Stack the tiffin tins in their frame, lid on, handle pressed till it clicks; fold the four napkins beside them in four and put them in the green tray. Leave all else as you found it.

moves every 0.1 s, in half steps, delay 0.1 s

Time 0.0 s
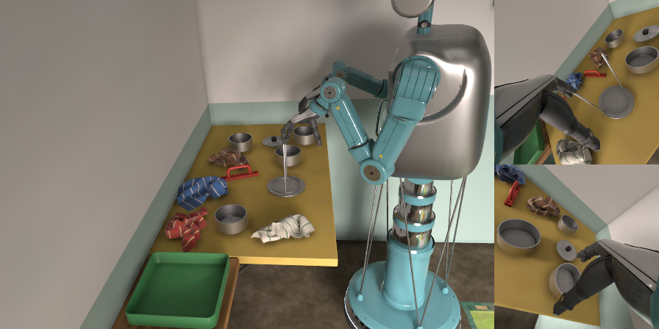C528 R561672680500600500408500539096t515488623i521606624m504606625e651651670 L535651573500600500592500461096t515512623i521394624m504394625e590660536

hold
R497506506500498500500 L495498484
R492514514500496500500 L488496460e498502492
R488524523500496500500 L471500443500498500500e487502478
R485532530500494500500 L450506434500494500500e460502445
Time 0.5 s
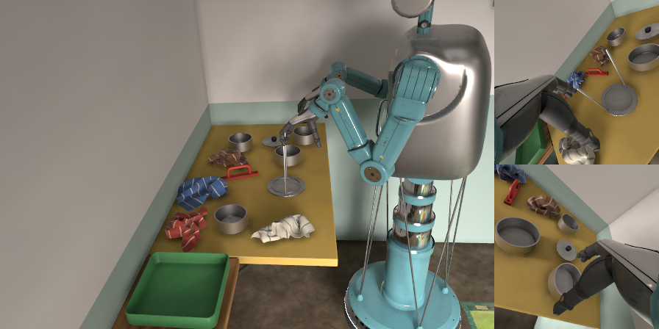C528 R560674683500600500407500538096t515488623i521606624m504606625e651650671 L533651568500600500592500461096t515512623i521394624m504394625e590661535

R483536533500492500500 L428512441500490500500e441498419
R481536535500492500500 L414520453500486500500e436490415
R482536536500492500500 L408526466500484500500e439484420
R484536535500492500500 L408530473500482500500e446480432
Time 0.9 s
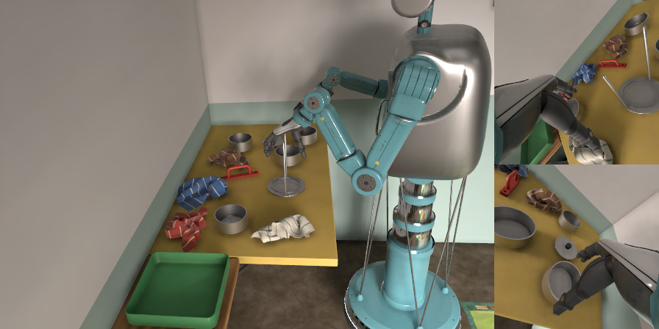C528 R556682690500600500405500532096t515488623i521606624m504606625e649649672 L517654557500600500595500469096t515512623i521394624m504394625e579660521

R486532531501492502500 L408532478501482502500e459480462
R488524523501494502500 L408536478501482502500
R494514513 L411540478501484502500
R497506506 L413544475499484503500
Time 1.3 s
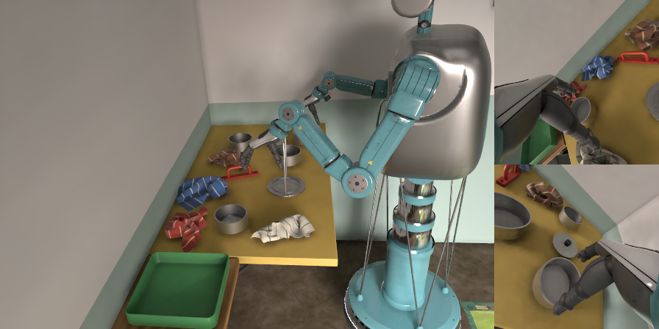C528 R553688696500600500404500528096t515488623i521606624m504606625e647648674 L497662552501600500598499481096t515512623i521394624m504394625e569656512

L418552472499486503500
L424560473499488503500
L431568473501492502500
L436574475501492502500
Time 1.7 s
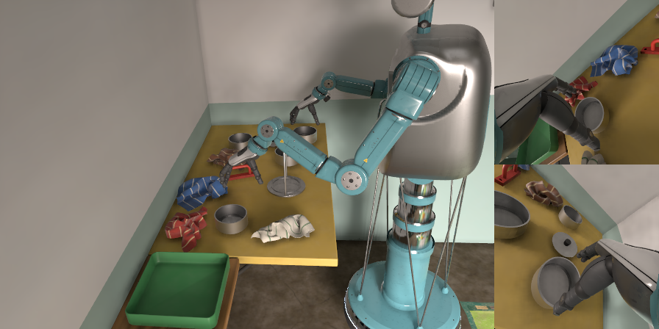C528 R553688696500600500404500528096t515488623i521606624m504606625e646648674 L480673546501600500600499491096t515512623i521394624m504394625e564653513

L448570479499494503500
L461554486499496503500
L479534492
L492516498498500501500
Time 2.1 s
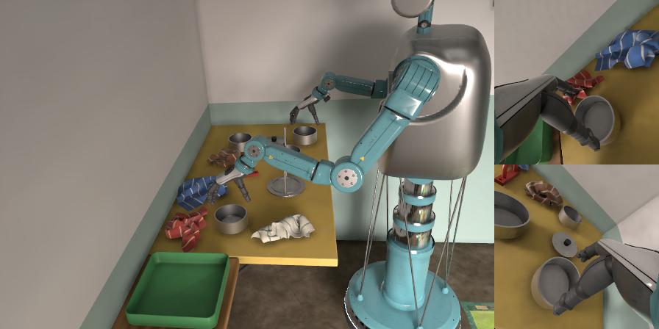C528 R553688696500600500404500528096t515488623i521606624m504606625e646648674 L470686542500600501600500495096t515512623i521394624m504394625e560651513

hold
hold
hold
hold
hold
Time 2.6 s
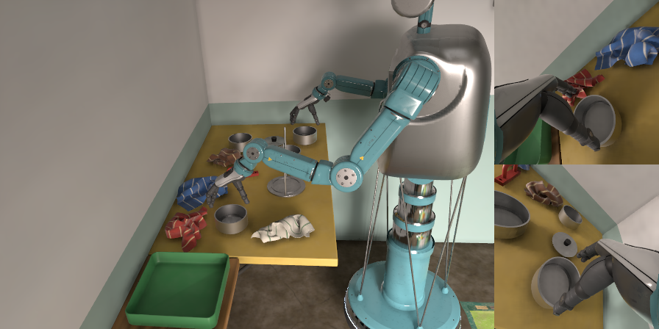C528 R553688696500600500404500528096t515488623i521606624m504606625e646648674 L469687541500600500600500495096t515512623i521394624m504394625e560651513

Rt500496499i500505498m500502499
Rt498488494i500514493m500509495
Rt501481489i500518489m500517489
Rt501480486i500518487m500519487
Rt502486488i500515487m500512490
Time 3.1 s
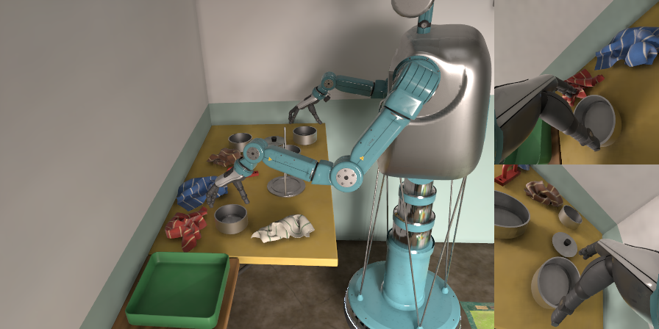C528 R553688696500600500404500528096t515474616i521618619m504618618e646648674 L469687542500600500600500495096t515512623i521394624m504394625e560651513

Rt499493493i500505494m500509492
Ri500504495
Ri500502497m500504497
R500502500t500499499
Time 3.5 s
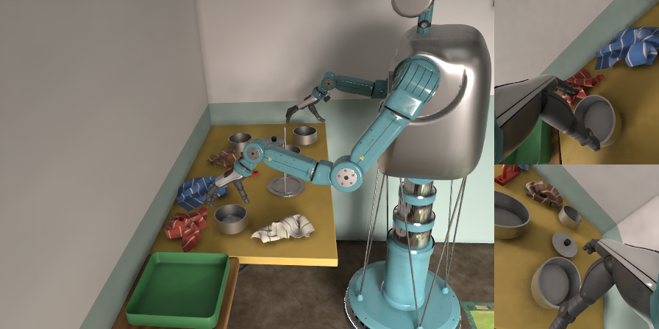C528 R553688696500600500404500528096t515464607i521628609m504629609e646648674 L469687542500600500600500495096t515512623i521394624m504394625e560651513

R499510498
R499522498
R500532500
R500538500
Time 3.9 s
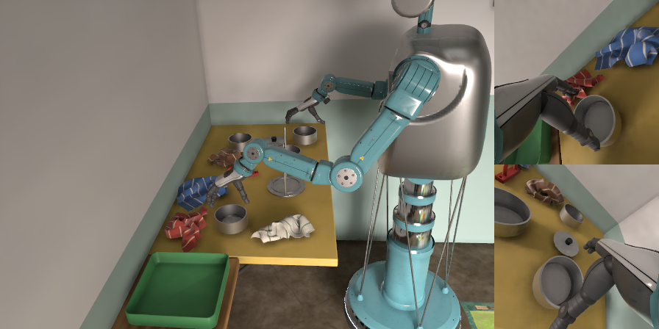C528 R553691696500600500404500528096t515463606i521630607m504630608e646649673 L469687542500600500600500495096t515512623i521394624m504394625e560651513

R501540497
R501538497
R500532500
R500522500
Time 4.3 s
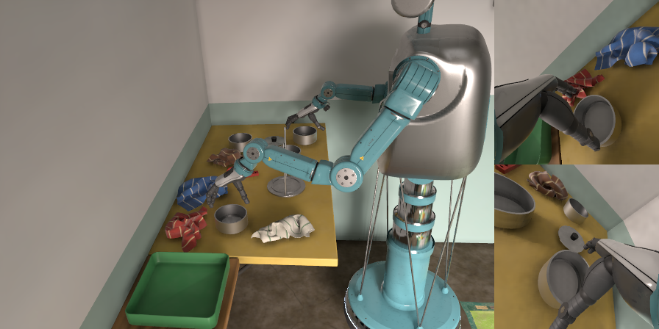C528 R553699696500600500404500528096t515463606i521630607m504630608e646650671 L469687542500600500600500495096t515512623i521394624m504394625e560651513

R500512500
hold
hold
Rt500503503i500497503m500497503
Rt500505505i500495505m500495505
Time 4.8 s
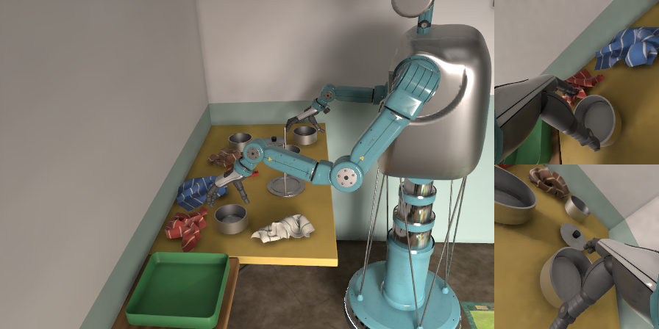C528 R553702696500600500404500528096t515463606i521630607m504630608e646651670 L469687542500600500600500495096t515512623i521394624m504394625e560651513

hold
Rt500504503i500495504m500495504
Rt500503502i500495504m500494504
Rt500503502i500495504m500495504
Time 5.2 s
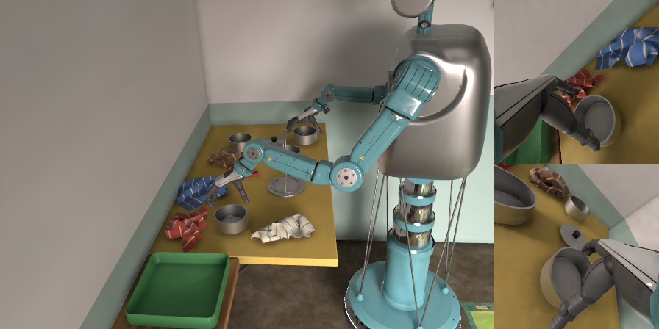C528 R553702696500600500404500528096t515469611i521624612m504624613e646651670 L469687542500600500600500495096t515512623i521394624m504394625e560651513

Rt500503502i500495504m500495504
Rt500503502i500495504m500495504
Rt500503502i500495504m500495504
Ri500494504m500495504
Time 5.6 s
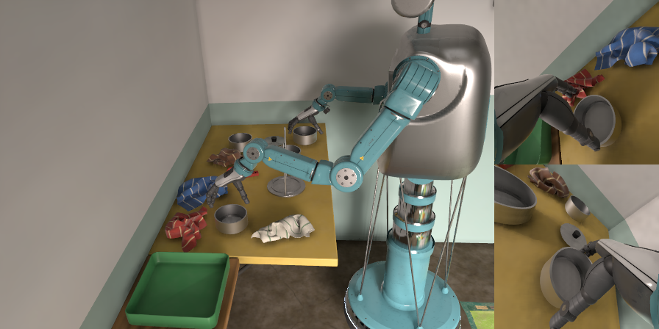C528 R553702696500600500404500528096t515472614i521618617m504618619e646651670 L469687542500600500600500495096t515512623i521394624m504394625e560651513

Rt500503502i500493504m500494503
Rt500504502i500493504m500494503
Rt500504503i500498501m500494503
Rt500504503m500495503
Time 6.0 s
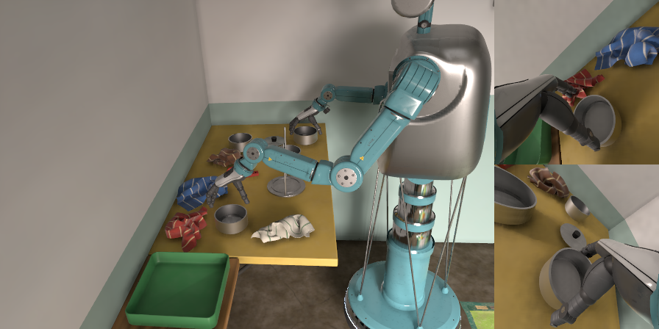C528 R553702696500600500404500528096t515477617i521611622m504611623e646651670 L469687542500600500600500495096t515512623i521394624m504394625e560651513

Rt500504503m500495502
Rt500504502m500495501
Rm500495500
Rm500494500
Rt500506502i500496501m500498500
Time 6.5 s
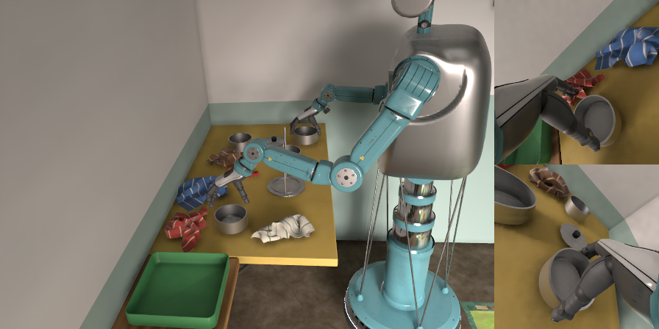C528 R553702696500600500404500528096t515481620i521611621m504604625e646651670 L469687542500600500600500495096t515512623i521394624m504394625e560651513

Rt500513504i500492503m500496501
Rt500520505i500488504m500493502
Rt500519504i500488503m500490501
Rt500517503m500489501
Rt500515503i499487504
Rm501488501
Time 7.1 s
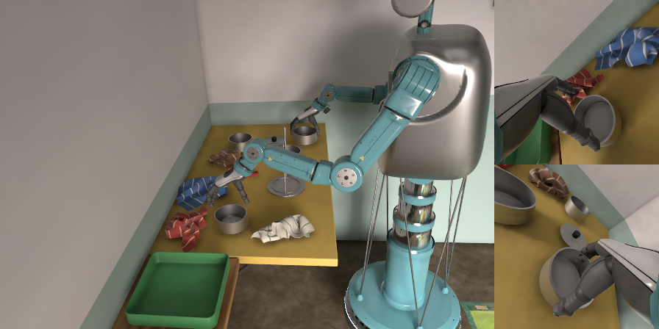C528 R553702696500600500404500528096t515487622i521609621m504606625e646651670 L469687542500600500600500495096t515512623i521394624m504394625e560651513

Rt499514503
hold
R500498500
R500484500
R500468500
R500454500
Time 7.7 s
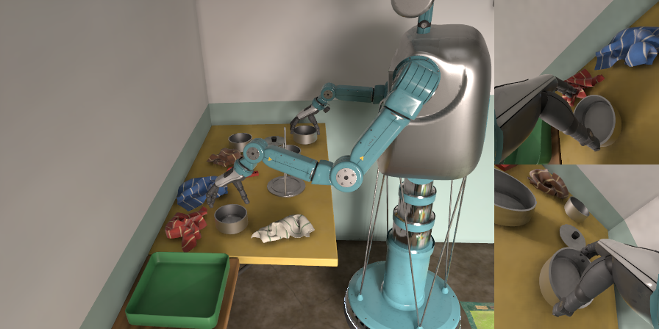C528 R553699696500600500404500528096t515486622i521609622m504606625e646651670 L469687542500600500600500495096t515512623i521394624m504394625e560651513

R500446493
R505450462
R511462428
R514476406t498514503 L502500499
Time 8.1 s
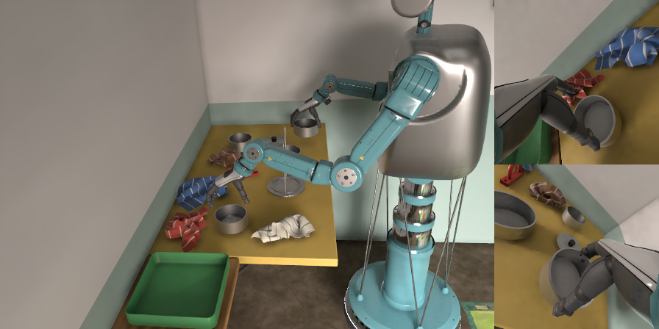C528 R554689690500600500404500528096t515486622i521609622m504606625e647650672 L469687542500600500600500495096t515512623i521394624m504394625e560651513

R514484399
R512490398
R509494397
R505496395
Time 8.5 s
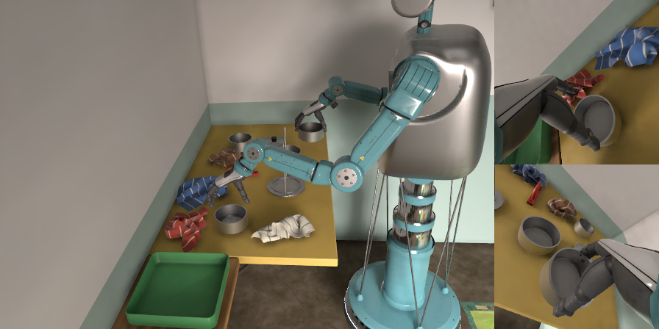C528 R557686669500600500404499528096t515486622i521609622m504606625e651654665 L470687542500600500600500495096t515512623i521394624m504394625e560651513

R501496395499498498500
R495500396499496498500
R492504396500494500500
R490508397500490500500
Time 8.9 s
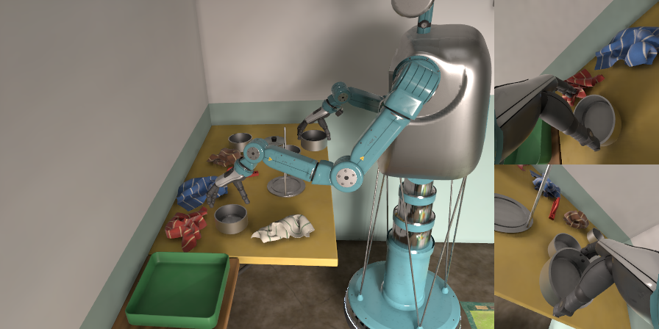C528 R556686646500600500403500526096t515486622i521609622m504606625e649659654 L470687541500600500600500495096t515512623i521394624m504394625e560651513

R490510397500486500500
R488512398498486501500e477506469
R488514398498486501500e470502485
R487516399500488500500e460496496
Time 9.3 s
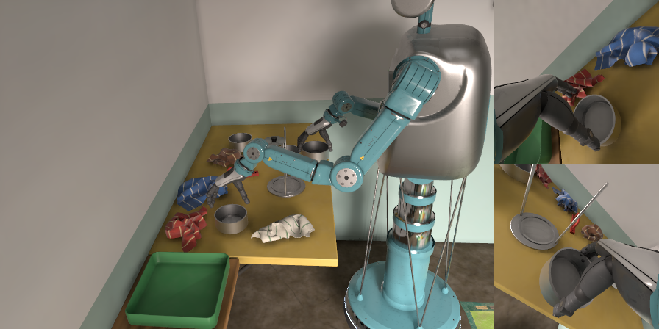C528 R554688624500600500402500517096t514486622i521609622m504606625e644662644 L470687541500600500600500495096t515512623i521394624m504394625e560651513

R486516401499492498500e452494494
R482514411e455496475
R477514421498498501500e460500456
R464512431
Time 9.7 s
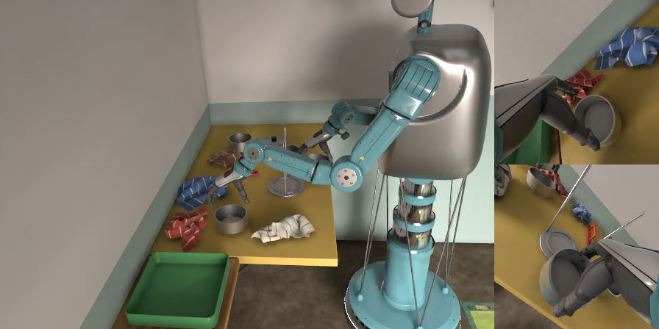C528 R550692604500600500401500512096t514486622i521609622m504606625e635661641 L470687542500600500600500495096t515512623i521394624m504394625e560651513

R453512444t499513503m501488502
R445508470500500500500
R442506492
R440504505e447478505
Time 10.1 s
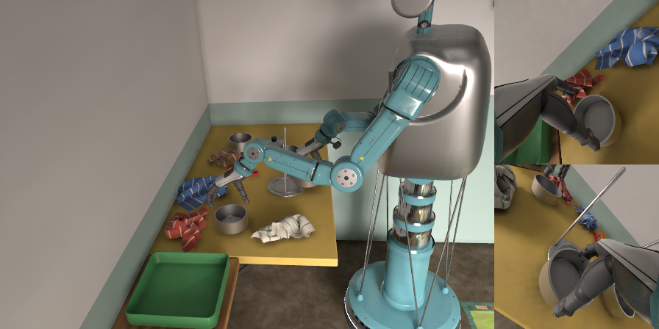C528 R539694594500600500401500512096t514486621i521608622m504605626e625660632 L470687541500600500600500495096t515512623i521394624m504394625e560651513

R442502509e444474519
R443500510e444470519
R447500508e447470517
R457500507e455472515
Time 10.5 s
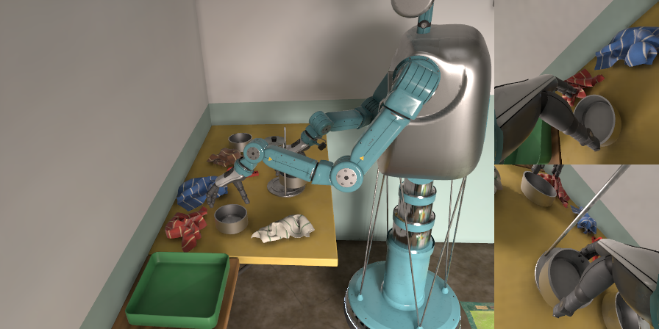C528 R527695596500600500401500512096t514485621i521608622m504605626e614654634 L470687542500600500600500495096t515512623i521394624m504394625e560651513

R470500504e466476513
R483498503e482486508
Re493496504
hold
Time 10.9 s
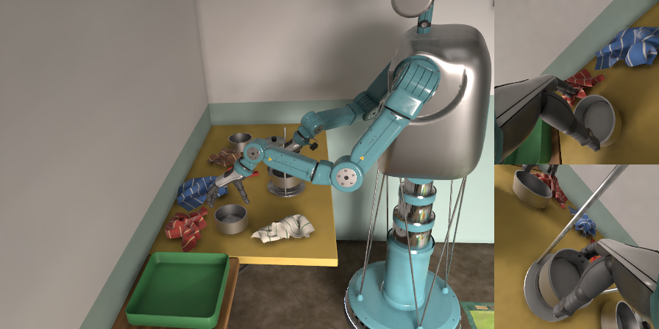C528 R522695597500600500401500512096t514485622i521608622m504605626e606649636 L470687541500600500600500495096t515512623i521394624m504394625e560651513

hold
R500504500498500504500
R500508500496500505500
R500510500
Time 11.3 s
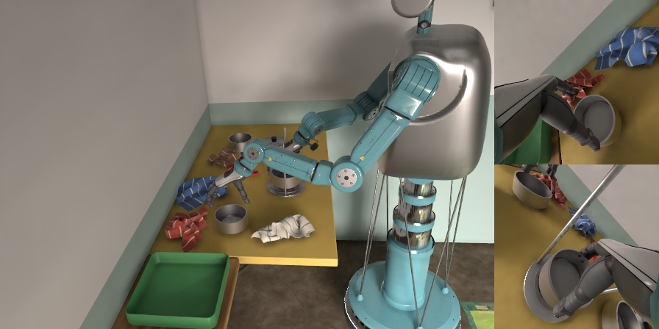C528 R521696597499600499401499512096t514485622i521608622m504605626e607650637 L470687541500600500600500495096t515512623i521394624m504394625e560651513

R500512500497500502500
R499514498t500513503i498488503
R500512500
R500508500
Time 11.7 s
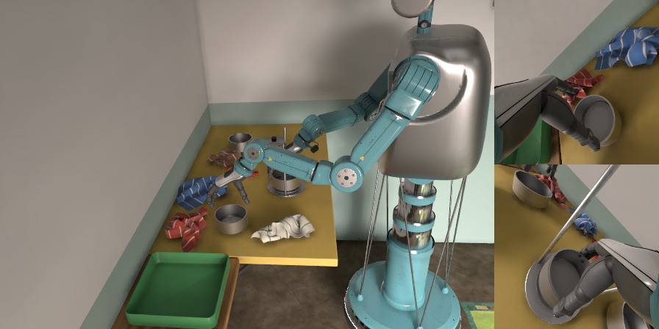C528 R521698597497600497401498512096t515485622i521608622m504605626e608651637 L470687541500600500600500495096t515512623i521394624m504394625e560651513

R500506500
hold
hold
hold
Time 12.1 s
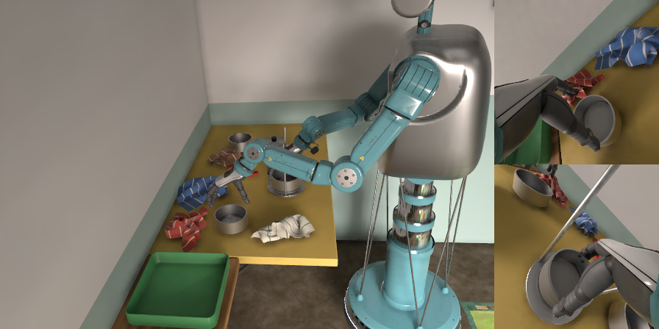C528 R521699597497600497401498512096t515484621i521608622m504605626e608651636 L470687541500600500600500495096t515512623i521394624m504394625e560651513

R500500500t499506502i500494502m501494501
Rt501500500i500500501m500499500
Rt500499499i500501499m500501499
Rt500499499i500501499m500502499
Rt499499499i500501499m500502499
Rt500498498i500503498m500503498
Rt500494497i500510494m500511493
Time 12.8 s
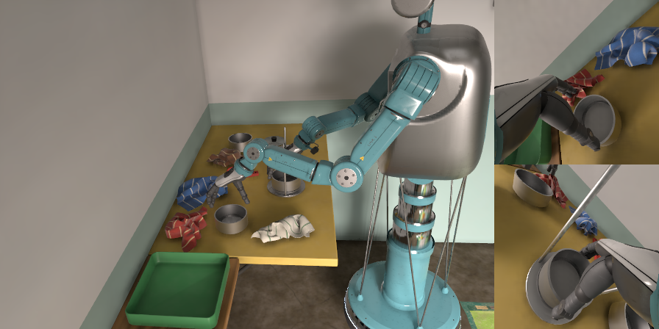C528 R521699597497600497401498512096t515482620i521610621m504608625e608651636 L470687541500600500600500495096t515512623i521394624m504394625e560651513

Rt503487493i500515489m500516489
Rt500487492i500514490m500513491
Ri500508494m500510492
hold
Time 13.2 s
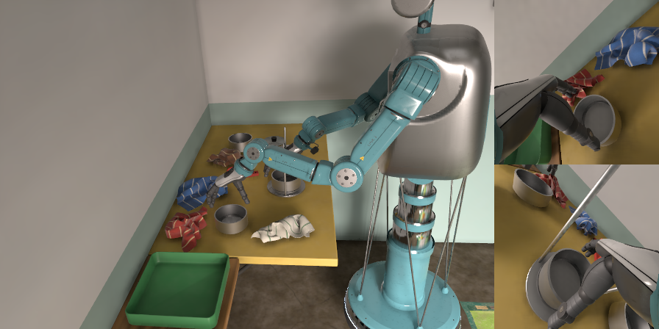C528 R521699597497600497401498512096t516470613i521625611m504622615e608651636 L470687541500600500600500495096t515512623i521394624m504394625e560651513

Rt499498498
hold
hold
R500488500502500499500
R500474500503500498500e486488511
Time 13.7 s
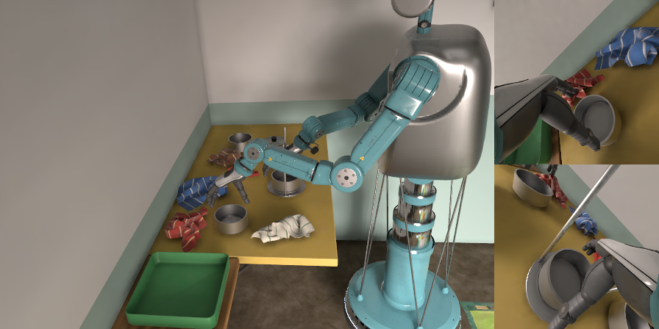C528 R521699597497600497401498512096t515467610i521626610m504626611e608651636 L470687541500600500600500495096t515512623i521394624m504394625e560651513

R503460498505500497500e479482519
R515458498504500495500e487488517
R547466493e517508520
R580478490e542524524
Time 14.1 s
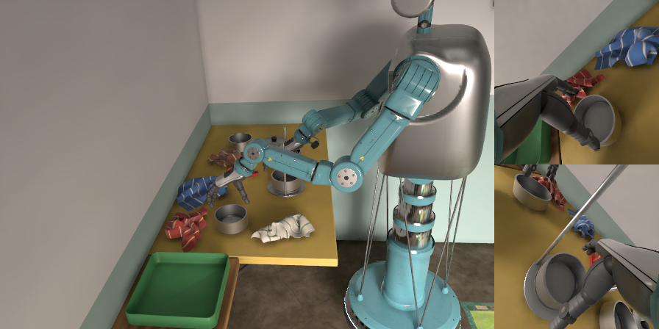C528 R523692597499600500401499512096t515467610i521626610m504626611e605648639 L470687541500600500600500495096t515512623i521394624m504394625e560651513

R599490490
R599494495
R587496521
R569496550
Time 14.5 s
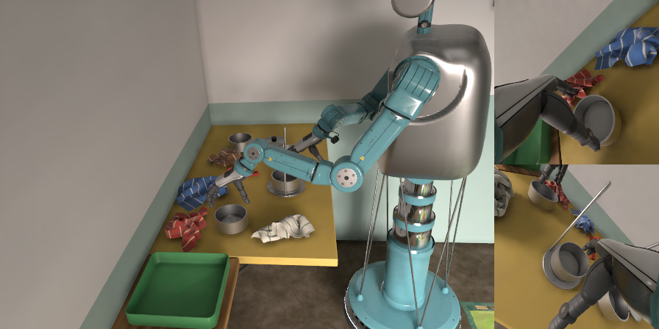C528 R541689595499600500401499512096t515467610i521626610m504626611e616654644 L470687541500600500600500495096t515512623i521394624m504394625e560651513

R548498576
R526500591
R505502599
R493502602
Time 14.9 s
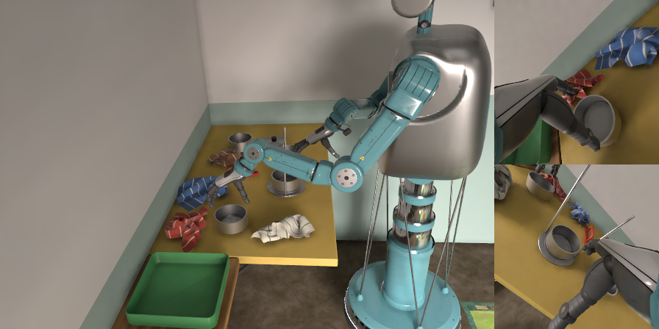C528 R552688609500600500401500512096t515467610i521626610m504626611e628654657 L470687542500600500600500495096t515512623i521394624m504394625e560651513

R483502601
R473502595
R454504588500502500500
R436504577500504500500
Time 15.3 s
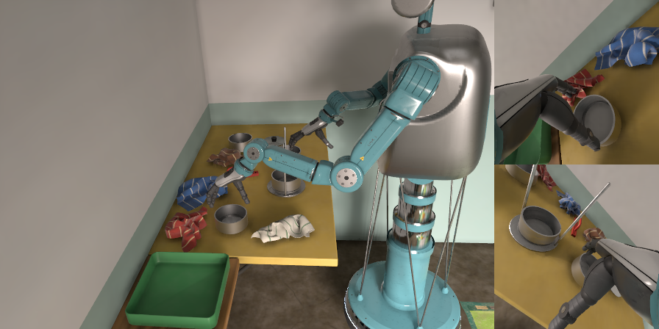C528 R549688630500600500401500512096t515467610i521626610m504626611e633649670 L470687542500600500600500495096t515512623i521394624m504394625e560651513

R425506565500508500500
R423508555500508500500
R437520539501506502500
R456532524501506502500
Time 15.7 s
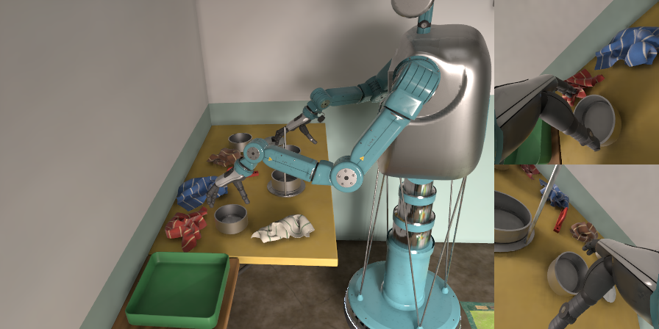C528 R534690645501600499401501516096t515467610i521626610m504626611e625645671 L470687541500600500600500495096t515512623i521394624m504394625e560651513

R478544510
R495546503
R502540499
R500528500
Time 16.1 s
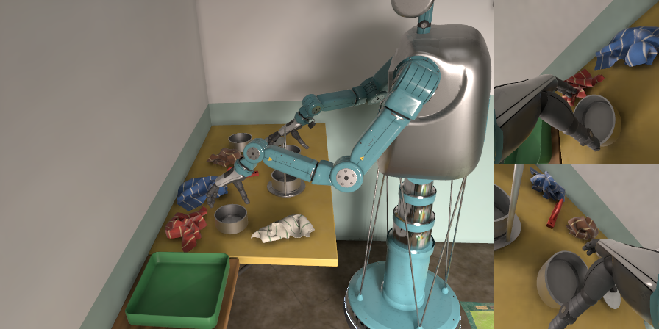C528 R529698649500600500402500519096t515467610i521626610m504626611e622646668 L470687541500600500600500495096t515512623i521394624m504394625e560651513

R500516500
hold
hold
Rt500503502i500497502m501498502
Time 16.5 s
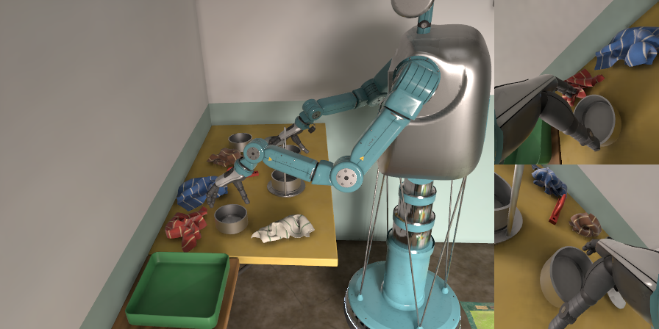C528 R529702649500600500402500519096t515467610i521626610m504626611e622647667 L470687541500600500600500495096t515512623i521394624m504394625e560651513

Rt500506504i500495504m501496504
hold
Ri500496504m500495504
Ri500496504m500495504
Ri500495504m500495504
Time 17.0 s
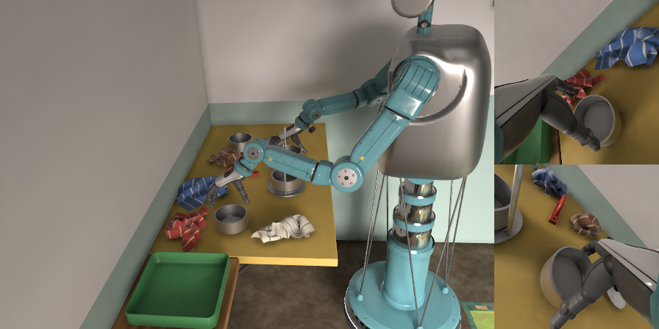C528 R529702649500600500402500519096t515472614i521621614m504622615e622647667 L470687541500600500600500495096t515512623i521394624m504394625e560651513

Rt500501501i500493505m500495504
Rt500502502i500492505m500494504
Rt500503502i500492504m500494503
Rt500504502i500496501m500494503
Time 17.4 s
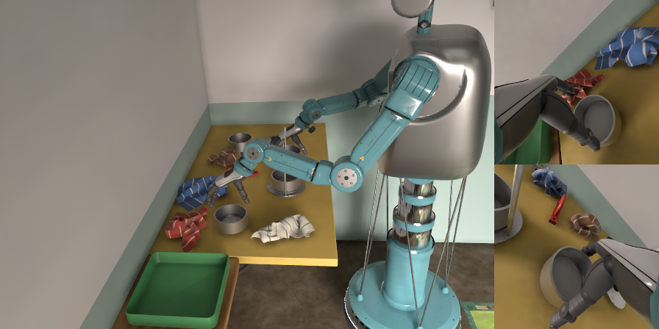C528 R529702649500600500402500519096t515474615i521615620m504616620e622647667 L470687541500600500600500495096t515512623i521394624m504394625e560651513

Rt500504502i500499500m500494503
Rt500504503
Rt500504502i500502499m500495502
Rt500504502m500495501
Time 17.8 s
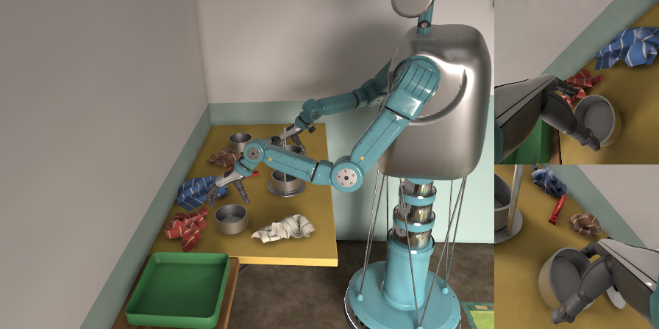C528 R529702649500600500402500519096t515479618i521611621m504609624e622647667 L470687541500600500600500495096t515512623i521394624m504394625e560651513

Rt500502501
Rm500496501
Rt500508503i500496502
Rt500517504i500490503m500493501
Rt501525505i499485504m500490501
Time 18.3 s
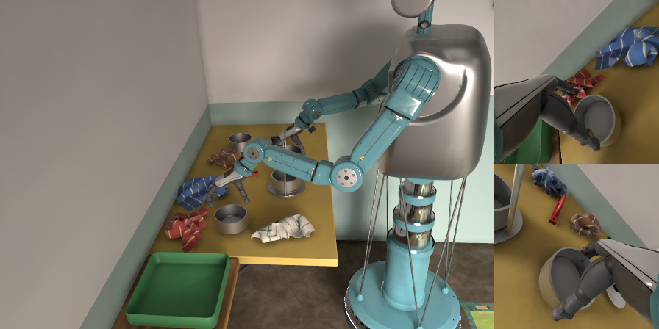C528 R529702649500600500402500519096t515483620i521611621m504605625e622647667 L470687541500600500600500495096t515512623i521394624m504394625e560651513

Rm500489501
Rt500519503m500487501
hold
Rt499518503
R500500500
R500490500
R502476499
